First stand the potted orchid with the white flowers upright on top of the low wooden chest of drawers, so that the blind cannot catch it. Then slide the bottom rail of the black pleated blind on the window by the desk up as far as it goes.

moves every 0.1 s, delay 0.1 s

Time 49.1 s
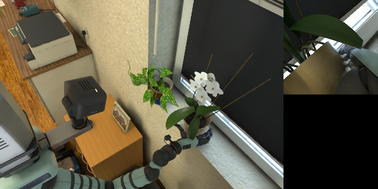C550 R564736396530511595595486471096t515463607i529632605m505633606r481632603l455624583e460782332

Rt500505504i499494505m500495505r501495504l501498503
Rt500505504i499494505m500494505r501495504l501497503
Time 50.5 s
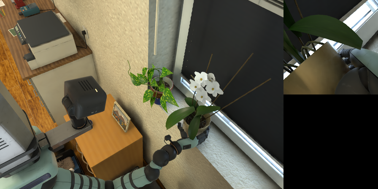C550 R564736396530511595595486471096t515479618i528622614m505612623r483611619l459607599e460782331

Rt500502501r501494502l501497503
Rt500499499r501494501l501497502
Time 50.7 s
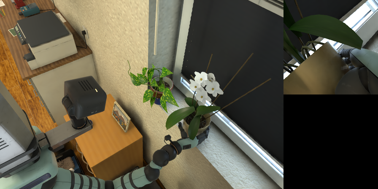C550 R564736396530511595595486471096t516482620i528622614m505613622r484608621l460604601e460782331

Rr500495500l501497502
Rt500502501r500501500
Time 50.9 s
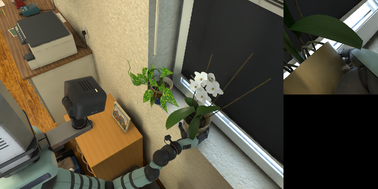C550 R564736396530511595595486471096t516483620i528622614m505613622r484605622l460603603e460782331

Rt500504503
Rl500499501
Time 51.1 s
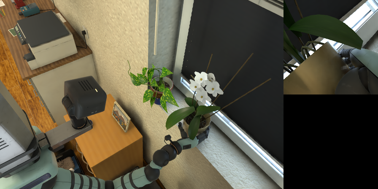C550 R564736396530511595595486471096t515482620i528622614m505613622r484605621l461601604e460782331

Rt500505502
Rt499507502l500499501
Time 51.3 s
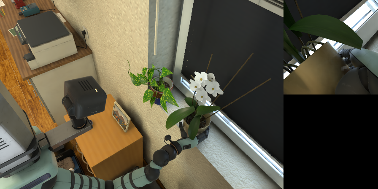C550 R564736396530511595595486471096t516484622i528622614m505613622r484606622l461601604e460782331

Rl501497501
Rt500501501l501496502
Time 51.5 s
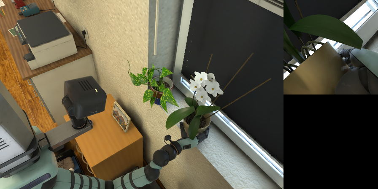C550 R564736396530511595595486471096t515488623i528622614m505613622r484607622l461599605e460782331

Rt500515503i500492504m500493501r500504498l498508495
Rt501533503i499484506m500488502l498509495
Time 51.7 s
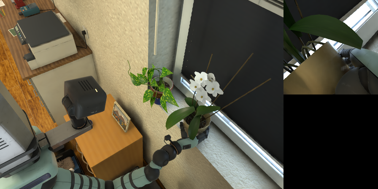C550 R564736396530511595595486471096t515488623i528622614m505613622r484607622l461597606e460782331

Rt502547500i499479507m500484502
Ri499480507m500484502
